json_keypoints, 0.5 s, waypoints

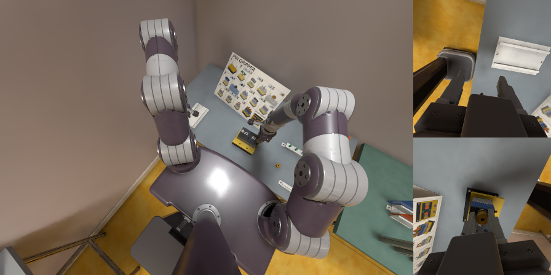R 414 -29 146, 0 0 -100, -92 -38 0, 24. L 264 386 149, 1 0 -100, 100 0 1, 66. Base. Camera -9 34 916, 31 22 -92, 57 -82 0
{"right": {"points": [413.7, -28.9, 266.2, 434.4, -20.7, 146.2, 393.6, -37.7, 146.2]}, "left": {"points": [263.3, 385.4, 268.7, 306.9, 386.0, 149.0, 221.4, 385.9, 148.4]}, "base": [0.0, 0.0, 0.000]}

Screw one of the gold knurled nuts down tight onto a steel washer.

{"right": {"points": [412.8, -27.7, 265.4, 420.4, -33.4, 145.4, 405.1, -20.6, 145.5]}, "left": {"points": [263.2, 385.9, 268.6, 306.9, 386.5, 148.9, 221.4, 386.5, 148.3]}, "base": [0.1, 0.2, 0.000]}
